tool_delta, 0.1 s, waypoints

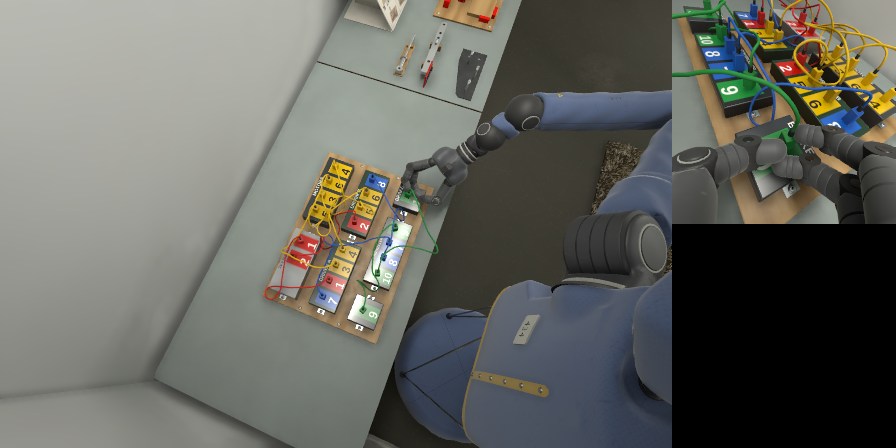R 168 1093 460, -72 61 -34, -55 -20 81, 0, tips 0 -9 157, 15 19 165, -15 -1 156. Base. Camera 2005, -5 95 32, 100 5 0

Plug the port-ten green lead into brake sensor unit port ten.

R502502499500500500500t500516489i500473484m500492495 B500500500
